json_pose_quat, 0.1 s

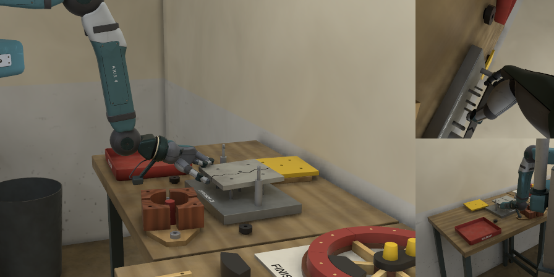R 438 517 914, 88 27 -39, -29 96 0, 52, tips 18 1 125, 17 92 126, 6 43 71. Base. Camera 1361 -546 1361, -64 73 -24, 75 66 0
{"arm": {"position": [0.438, 0.517, 0.914], "rotation": [0.546, -0.125, 0.824, 0.081], "gripper": 0.052, "thumb": [0.018, 0.001, 0.125], "index": [0.017, 0.092, 0.126], "middle": [0.006, 0.043, 0.071]}, "base": [0.000, 0.000, 0.000]}

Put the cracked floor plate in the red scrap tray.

{"arm": {"position": [0.438, 0.517, 0.921], "rotation": [0.552, -0.122, 0.820, 0.085], "gripper": 0.048, "thumb": [0.015, 0.003, 0.125], "index": [0.015, 0.091, 0.126]}}
